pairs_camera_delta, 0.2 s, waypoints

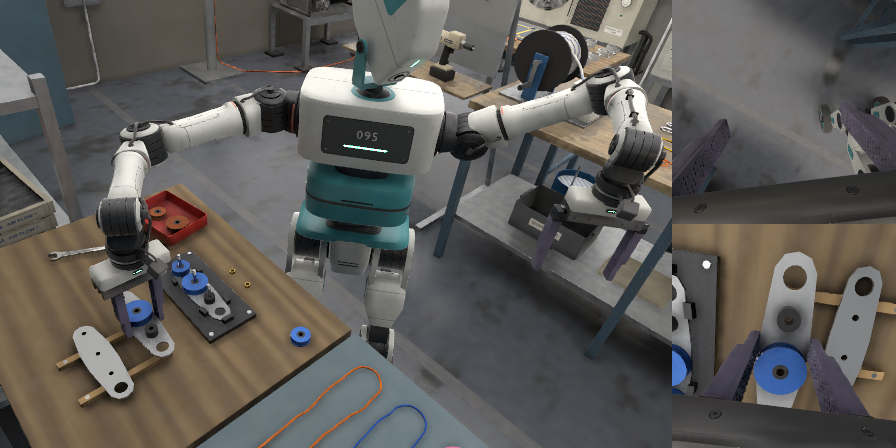R -379 191 973, -10 79 61, -72 37 -59, 55. L 458 83 954, -9 79 61, -99 -14 3, 128. Base. Camera 845, 9 -79 -61

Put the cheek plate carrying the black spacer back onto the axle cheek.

R: position x=+16 y=-38 z=+10 rotation rx=+0.1 ry=+0.0 rz=+0.0 grip=-10 | L: position x=+0 y=+0 z=+0 | base forward=+0 left=+0 turn_left=+0.0
